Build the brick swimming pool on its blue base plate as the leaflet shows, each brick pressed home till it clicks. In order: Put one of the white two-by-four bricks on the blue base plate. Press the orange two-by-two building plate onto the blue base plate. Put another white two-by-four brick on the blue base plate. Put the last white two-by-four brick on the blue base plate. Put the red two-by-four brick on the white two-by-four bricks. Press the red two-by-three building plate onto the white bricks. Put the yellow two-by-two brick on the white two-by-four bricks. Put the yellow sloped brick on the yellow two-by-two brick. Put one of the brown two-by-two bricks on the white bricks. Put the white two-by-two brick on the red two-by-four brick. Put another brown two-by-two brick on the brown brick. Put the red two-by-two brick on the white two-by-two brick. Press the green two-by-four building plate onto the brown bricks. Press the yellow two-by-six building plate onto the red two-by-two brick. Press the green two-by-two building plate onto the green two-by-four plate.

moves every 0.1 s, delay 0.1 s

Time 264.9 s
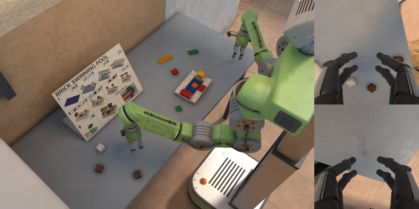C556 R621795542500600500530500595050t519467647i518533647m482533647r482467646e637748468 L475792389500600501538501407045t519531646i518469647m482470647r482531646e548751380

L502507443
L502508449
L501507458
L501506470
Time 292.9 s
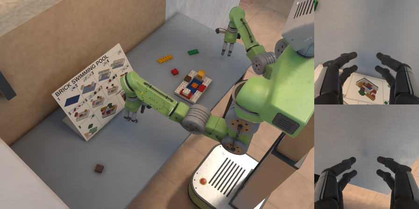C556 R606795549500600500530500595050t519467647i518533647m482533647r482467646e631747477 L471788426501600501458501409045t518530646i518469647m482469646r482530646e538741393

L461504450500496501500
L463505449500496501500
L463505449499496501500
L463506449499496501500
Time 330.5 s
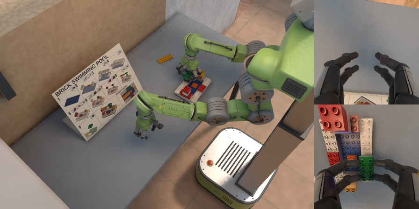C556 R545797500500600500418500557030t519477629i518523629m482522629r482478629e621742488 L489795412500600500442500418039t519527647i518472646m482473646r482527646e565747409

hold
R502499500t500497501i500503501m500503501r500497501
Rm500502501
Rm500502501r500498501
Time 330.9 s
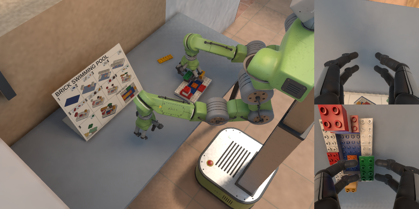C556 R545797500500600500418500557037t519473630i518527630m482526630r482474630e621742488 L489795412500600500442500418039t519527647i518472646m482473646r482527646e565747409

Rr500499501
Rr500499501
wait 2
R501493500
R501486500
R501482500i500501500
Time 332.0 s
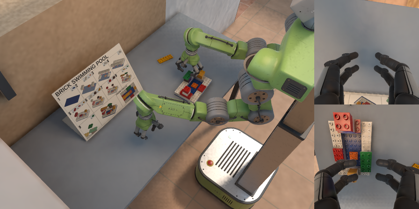C556 R544788502500600500411500546041t519471630i518528630m482529630r482471631e619738490 L489795412500600500442500418039t519527647i518472646m482473646r482527646e565747409

R491497520500468500500
R491498520500468500500
R491499521500468501500
R491500521500467501500
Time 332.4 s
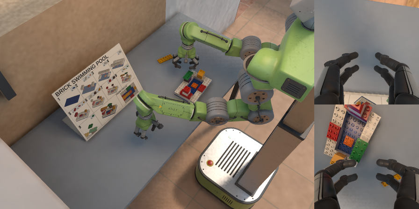C556 R539787511500600500400500499042t519471630i518529630m482529630r482471631e612739494 L489795412500600500442500418039t519527647i518472646m482473646r482527646e565747409

R491501521501467501500
R491503520501468501500
R491504520500468500500
R491504520500468500500
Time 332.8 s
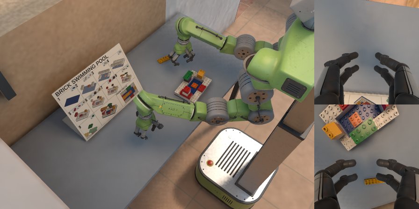C556 R535788521500600500413500451042t519471630i518529630m482529630r482471631e606740499 L489795412500600500442500418039t519527647i518472646m482473646r482527646e565747409

R491504521501468501500
R491504521501467501500
R491504520500467501500
R491504520500468501500
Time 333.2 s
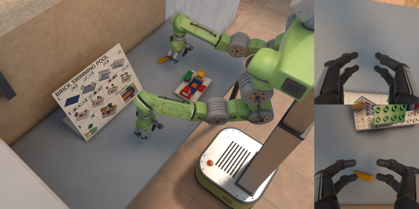C556 R530791530501600500447500415042t519471630i518529630m482529630r482471631e601741504 L489795412500600500442500418039t519527647i518472646m482473646r482527646e565747409

R491505520501468501500
R491507521501468501500
R491508520500468501500
R491509520500468501500
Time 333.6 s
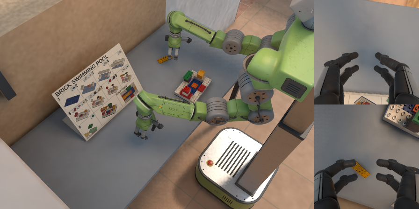C556 R526794539500600500494500400042t519471630i518529630m482529630r482471631e595741510 L489795412500600500442500418039t519527647i518472646m482473646r482527646e565747409

R491510520501468501500
R493510518501472501500
R494509514501477501500
R496507510501483501500
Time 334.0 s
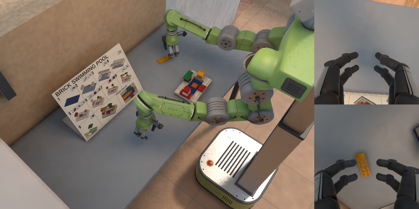C556 R522798547501600500538499407042t519471630i518529630m482529630r482471631e591739514 L489795412500600500442500418039t519527647i518472646m482473646r482527646e565747409

R498505506500489501500
R500503503500495501500
hold
hold
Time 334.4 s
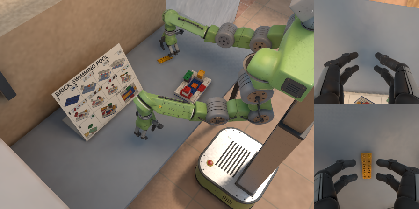C556 R520800550500600500551500414042t519471630i518529630m482529630r482471631e590738516 L489795412500600500442500418039t519527647i518472646m482473646r482527646e565747409

hold
R502508499
R502518499
R501520500
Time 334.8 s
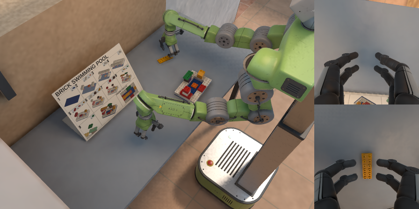C556 R520803550500600500551500414042t519471630i518529630m482529630r482471631e590739515 L489795412500600500442500418039t519527647i518472646m482473646r482527646e565747409

R501517500
R501515500
R502515500
R502511500
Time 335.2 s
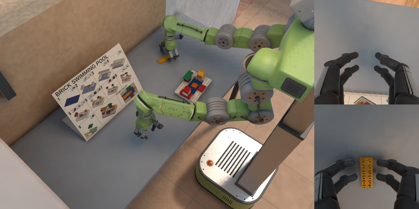C556 R520811550500600500551500414042t519471630i518529630m482529630r482471631e589740516 L489795412500600500442500418039t519527647i518472646m482473646r482527646e565747409

R502507500
R501503500
hold
Ri500500501m500500501
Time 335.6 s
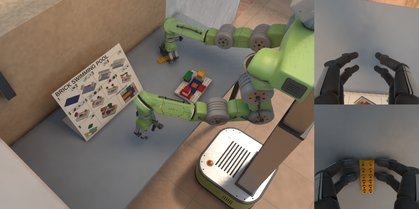C556 R520813550500600500551500414042t519471630i518529630m482529630r482471630e589740516 L489795412500600500442500418039t519527647i518472646m482473646r482527646e565747409

Rt499504501i500498501m500498501r500502501
R502503499t500506501i500492501m500492501r500508501
Ri500490501m500489501r500510501
R503503499t500503500i500495500m500495500r500505500
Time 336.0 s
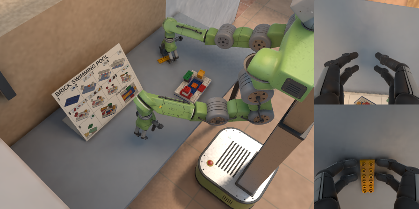C556 R520813550499600500551500414034t519475631i518525630m482525630r482475630e589740516 L489795412500600500442500418039t519527647i518472646m482473646r482527646e565747409

Ri500495500m500495500r500504500
Rt500498499i500498499m500498499r500503499
Rt500501498i500493497m500492497r500508497
Rt500505497i500488495m500488495r500513494
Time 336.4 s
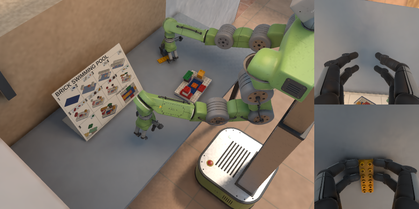C556 R520813550499600500551500414029t519476630i518521630m482521630r482478630e589740516 L489795412500600500442500418039t519527647i518472646m482473646r482527646e565747409

Rt500507497i500487494m500486494r500515494
hold
Ri500489495
Rr500514494
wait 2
R503498499
R503494499
R502487500
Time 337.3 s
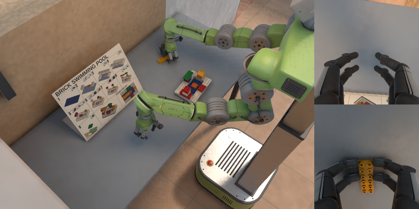C556 R520813550500600500551500414026t519477629i518519629m482520630r482478630e590741516 L489795412500600500442500418039t519527647i518472646m482473646r482527646e565747409

R502480498500502500500
R505469487500513500500
R509461476500525500500
R511461470500531500500
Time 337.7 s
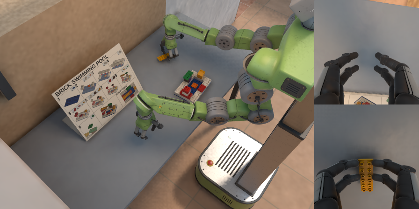C556 R521802546499600501538501408026t519477629i518519629m482519629r482478630e593742512 L489795412500600500442500418039t519527647i518472646m482473646r482527646e565747409

R511466469499533499500m500489495r500516493
R510474469499533499500
R510480470499533499500
R511487469499533499500
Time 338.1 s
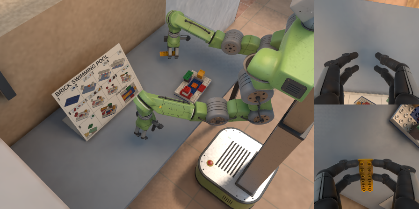C556 R525789533499600501490501401026t519477629i518519629m482519630r482478631e598740504 L489795412500600500442500418039t519527647i518472646m482473646r482527646e565747409

R511493468499533499500
R511496469498533499500
R510497469498534500500
R510498469499534500500
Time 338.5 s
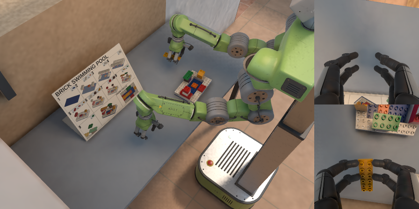C556 R530786519499600501443500418026t519477629i518519629m482519630r482478631e604739497 L489795412500600500442500418039t519527647i518472646m482473646r482527646e565747409

R511498469499533499500e510498486
R511498469499533499500
R510498469499533499500
R510499469499533500500i500489496r500516492
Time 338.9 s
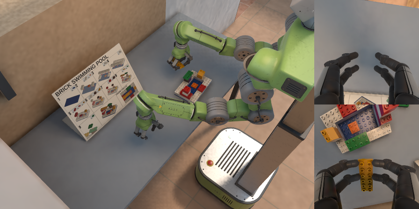C556 R534785505499600501410500456026t519477629i518519629m482519630r482478631e609737491 L489795412500600500442500418039t519527647i518472646m482473646r482527646e565747409

R510499469500533500500
R510500469500533500500t500505498e509499488
R511501470499532500500r500516491e508504489
R511504470499532500500
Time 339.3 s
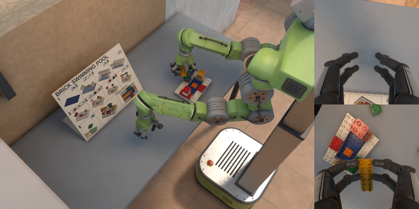C556 R537785492499600501400499505026t519477630i518519630m482520630r482478631e614737485 L489795412500600500442500418039t519527647i518472646m482473646r482527646e565747409

R510506471499532500500i500489495
R509507474499529499500
R508507478499524499500m500488494r500515492
R506506484500517500500
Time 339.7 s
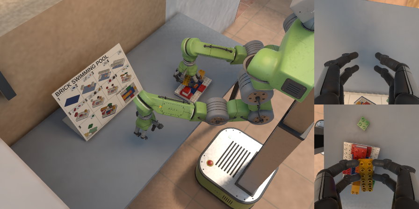C556 R541788479500600500413500549026t519477630i518519630m482520630r482478631e618736481 L489795412500600500442500418039t519527647i518472646m482473646r482527646e565747409

R504504490500511500500
R502501495
hold
hold
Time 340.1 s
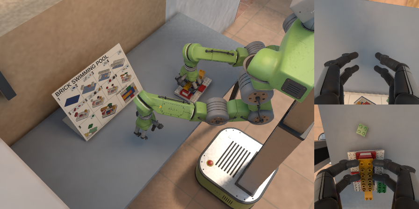C556 R542790475500600500420500560026t519477630i518519630m482520630r482478631e619736481 L489795412500600500442500418039t519527647i518472646m482473646r482527646e565747409

Rr500516491
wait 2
R501500501498500500500
R501501501497499500500
hold
